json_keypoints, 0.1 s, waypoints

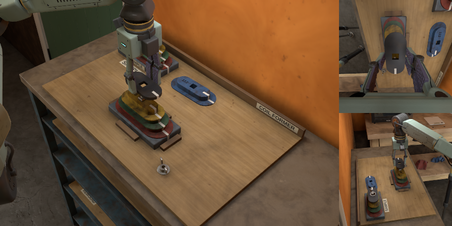R 605 -137 150, 1 -1 -100, 91 -40 1, 49. Base. Camera -14 -510 739, 65 32 -69, 44 -90 0
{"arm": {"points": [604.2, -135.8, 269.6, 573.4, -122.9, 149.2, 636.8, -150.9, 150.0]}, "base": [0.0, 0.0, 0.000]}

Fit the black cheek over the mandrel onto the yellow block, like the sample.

{"arm": {"points": [604.0, -130.8, 261.6, 576.5, -120.0, 141.5, 632.0, -142.3, 141.7]}, "base": [0.0, 0.1, 0.000]}
